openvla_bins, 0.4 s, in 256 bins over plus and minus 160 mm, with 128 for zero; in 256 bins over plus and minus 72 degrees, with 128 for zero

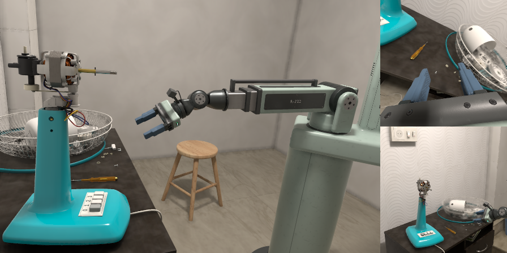R -161 4 1020, -86 45 -22, -50 -72 47, 58. Camera 458, 8 -95 -30

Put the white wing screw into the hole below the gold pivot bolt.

86 133 201 99 154 114 157
